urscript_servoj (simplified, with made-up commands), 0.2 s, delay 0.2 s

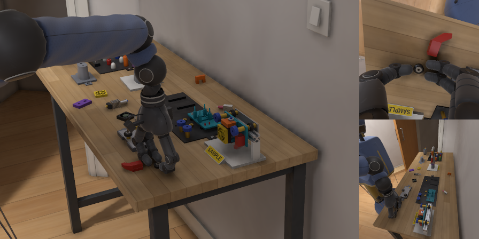R joints 135 50 -131 121 -73 20 42, 642 -340 1, 1 0 -100, -38 93 0, 27, tips 0 -25 158, 15 24 159, -15 23 159. Torso joints 404. Base. Camera 450 -1667 759, 17 89 -42, 98 -21 -5
servoj([2.3565, 0.8806, -2.2860, 2.1140, -1.2692, 0.3566, 0.7261])
rq_move(211)
set_thumb([0.000, -0.025, 0.158])
set_index([0.015, 0.024, 0.159])
set_middle([-0.015, 0.023, 0.159])
set_torso([0.404])
set_base([0.000, 0.000, 0.0000])

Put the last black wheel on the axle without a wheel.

servoj([2.3568, 0.8807, -2.2852, 2.1145, -1.2705, 0.3563, 0.7262])
rq_move(227)
set_thumb([0.000, -0.020, 0.159])
set_index([0.015, 0.019, 0.160])
set_middle([-0.015, 0.018, 0.160])
set_base([0.000, 0.000, 0.0001])
